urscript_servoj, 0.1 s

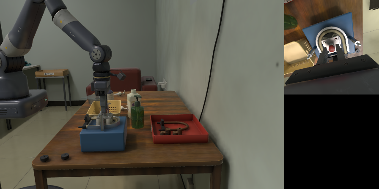R joints 19 47 84 0 49 -18, 513 -157 151, 0 0 -100, -1 -100 0, 29. Torso joints 537. Base. Camera 650 -1049 414, 2 97 -23, 100 -3 -2
servoj([0.3348, 0.8166, 1.4716, 0.0008, 0.8495, -0.3224])
rq_move(189)
set_torso([0.537])
set_base([0.000, 0.000, 0.0000])

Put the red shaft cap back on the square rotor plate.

servoj([0.3362, 0.8168, 1.4706, 0.0043, 0.8528, -0.3261])
rq_move(158)
set_base([0.000, 0.000, -0.0001])
